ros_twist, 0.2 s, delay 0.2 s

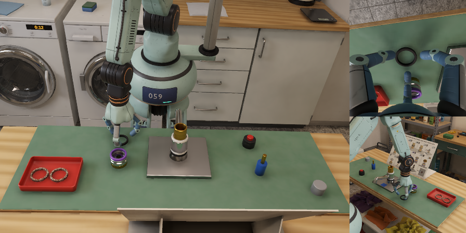R 362 -128 33, -1 0 -100, 60 80 0, 59, tips 0 -37 140, 32 19 139, -32 19 139. Base. Camera 1176 -7 764, -79 5 -62, 3 100 5

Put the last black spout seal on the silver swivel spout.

twist: {linear: {x: 0.003, y: -0.009, z: -0.013}, angular: {x: 0.00, y: 0.00, z: -0.58}}
gripper: {position: 0.059}
thumb: {thumb_x: 0.000, thumb_y: 0.000, thumb_z: 0.000}
index: {index_x: 0.000, index_y: 0.000, index_z: 0.000}
middle: {middle_x: 0.000, middle_y: 0.000, middle_z: 0.000}
cmd_vel: {linear: {x: 0.000, y: 0.000}, angular: {z: 0.00}}
